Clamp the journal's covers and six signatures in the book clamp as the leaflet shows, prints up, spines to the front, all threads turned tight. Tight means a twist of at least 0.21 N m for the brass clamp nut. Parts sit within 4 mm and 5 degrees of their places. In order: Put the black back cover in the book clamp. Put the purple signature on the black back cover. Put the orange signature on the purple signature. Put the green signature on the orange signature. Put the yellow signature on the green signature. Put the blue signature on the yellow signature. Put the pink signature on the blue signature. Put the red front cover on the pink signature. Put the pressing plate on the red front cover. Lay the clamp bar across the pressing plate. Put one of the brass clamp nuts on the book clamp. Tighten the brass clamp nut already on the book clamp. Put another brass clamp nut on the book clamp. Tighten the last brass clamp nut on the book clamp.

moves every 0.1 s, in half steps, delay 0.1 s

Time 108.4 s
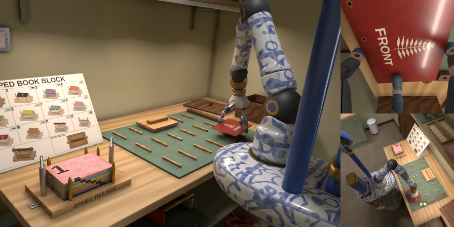C517 R590603576520596518474487596101t500430650i578545643m487508647e570483509

hold
hold
hold
R482494484
R461490466
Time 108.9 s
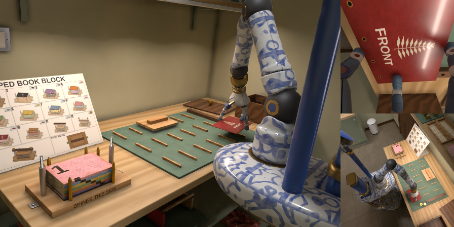C517 R588601575520596518474487596101t500430650i578545643m487508647e570482507

R440486447
R428482436
R422480428
R421480427499502501500
R419482428
